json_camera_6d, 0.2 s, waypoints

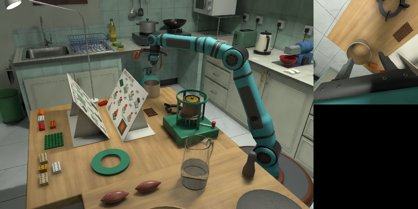R -14 -234 1733, -1 89 46, -15 46 -88, 74. Base. Camera 811, 1 -88 -47
{"arm": {"position": [-0.014, -0.234, 1.733], "rotation": [0.988, 0.076, -0.133, -0.153, 0.455, -0.877], "gripper": 0.074}, "base": [0.000, 0.000, 0.000]}

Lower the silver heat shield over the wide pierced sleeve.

{"arm": {"position": [-0.031, -0.217, 1.787], "rotation": [0.988, 0.078, -0.132, -0.153, 0.461, -0.874], "gripper": 0.074}, "base": [0.000, 0.000, 0.000]}
